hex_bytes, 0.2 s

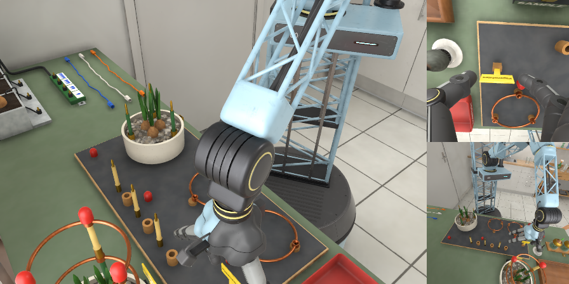R 27 591 361, 0 100 0, -60 0 80, 69, tips 0 -47 176, 30 124 157, 0 45 178, -30 124 157. Camera 684, -1 62 78, 100 1 0

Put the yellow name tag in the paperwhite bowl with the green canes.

7FB7FD80D8008008008B1800800800800800800800800800800800800
